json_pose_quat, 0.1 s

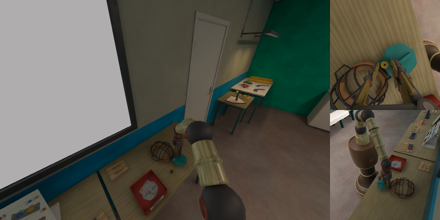R 686 -101 914, -1 0 -100, -99 -13 1, 38. Base. Camera 68 169 1770, 83 -21 -52, -24 -97 0
{"arm": {"position": [0.686, -0.101, 0.914], "rotation": [0.002, 0.751, -0.660, -0.002], "gripper": 0.038}, "base": [0.000, 0.000, 0.000]}

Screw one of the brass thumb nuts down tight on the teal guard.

{"arm": {"position": [0.686, -0.101, 0.912], "rotation": [0.003, 0.890, -0.455, -0.002]}}
